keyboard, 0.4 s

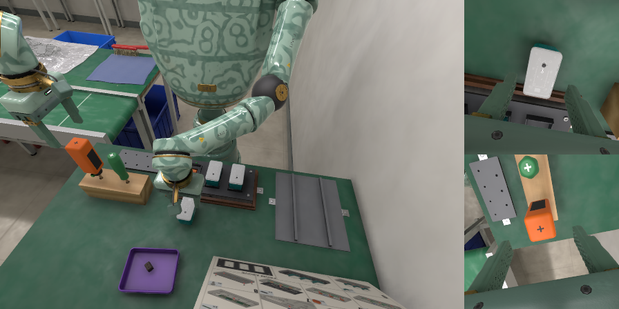R -374 364 364, -1 100 -1, -13 -1 -99, 75. L -104 547 282, 0 100 2, -99 0 15, 60. Base. Camera 636, 4 76 64, 100 -5 0

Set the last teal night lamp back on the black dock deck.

L> d1 f5
